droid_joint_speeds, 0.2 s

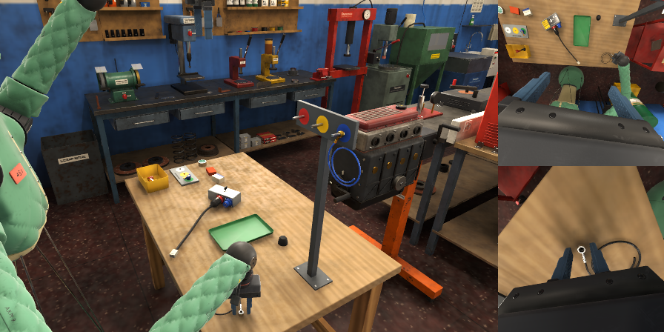R joints 31 51 -38 104 58 -97 -39, 715 -395 22, -1 0 -100, -96 29 1, 33. L joints 143 15 -113 75 -40 98 -126, 729 -41 788, 0 0 -100, 0 -100 0, 110. Torso joints 720. Camera 489 -1062 865, 32 84 -44, 94 -35 0

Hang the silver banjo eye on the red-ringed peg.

[-0.03, 0.00, -0.01, -0.02, -0.02, 0.04, -0.01, 0.70, 0.00, 0.00, 0.00, 0.00, 0.00, 0.00, 0.00, 0.00, 0.000]
